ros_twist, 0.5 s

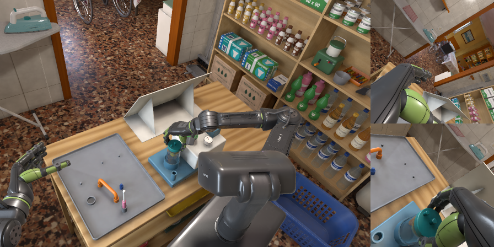R 411 -290 173, 2 0 -100, 97 22 2, 51, tips 15 12 125, 24 77 125, 6 78 125, -10 43 56, -22 42 51. L 484 161 432, 7 -100 0, -97 -7 25, 96, tips 15 12 123, 21 -106 124, 4 -106 125, -13 -107 122, -28 -104 102. Base. Camera -7 330 1060, 38 -60 -71, -75 -65 15

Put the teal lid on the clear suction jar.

right_twist: {linear: {x: -0.001, y: -0.001, z: 0.000}, angular: {x: 0.00, y: 0.00, z: 0.00}}
right_gripper: {position: 0.036}
right_thumb: {thumb_x: -0.002, thumb_y: 0.002, thumb_z: -0.002}
right_index: {index_x: 0.000, index_y: 0.000, index_z: 0.000}
right_middle: {middle_x: 0.000, middle_y: -0.001, middle_z: -0.002}
right_ring: {ring_x: 0.000, ring_y: 0.000, ring_z: 0.000}
right_little: {little_x: 0.000, little_y: 0.000, little_z: 0.000}
left_twist: {linear: {x: -0.002, y: 0.000, z: 0.001}, angular: {x: 0.00, y: 0.00, z: 0.00}}
left_gripper: {position: 0.096}
left_thumb: {thumb_x: 0.000, thumb_y: 0.000, thumb_z: 0.000}
left_index: {index_x: 0.000, index_y: 0.000, index_z: 0.000}
left_middle: {middle_x: 0.000, middle_y: 0.000, middle_z: 0.000}
left_ring: {ring_x: 0.000, ring_y: 0.000, ring_z: 0.000}
left_little: {little_x: 0.000, little_y: 0.000, little_z: 0.000}
cmd_vel: {linear: {x: 0.000, y: 0.000}, angular: {z: 0.000}}
